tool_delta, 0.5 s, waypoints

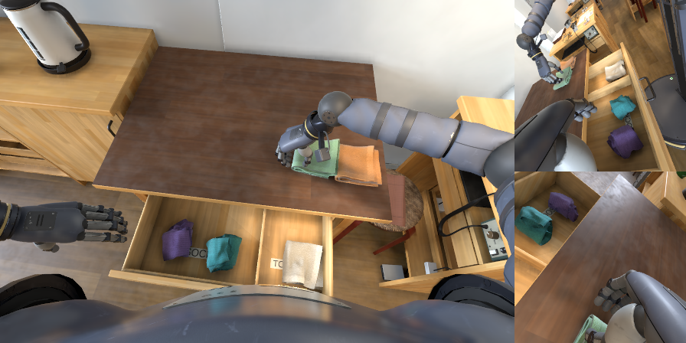R 112 623 360, 25 97 -6, -95 25 20, 33, tips 15 23 124, 21 71 125, 4 71 125, -12 72 122, -28 74 110. L -350 533 115, 0 100 0, -98 0 -18, 96, tips 15 22 118, 21 -115 119, 4 -115 120, -12 -116 116, -28 -113 96. Base. Head 0 62. Camera 1496, 0 88 47, 100 0 0

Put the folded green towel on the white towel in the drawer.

R439508517496500503501t500500500i500500500m500500500r500500500l500500500 L500500500t500500500i500501500m500499500r500500500l500500500
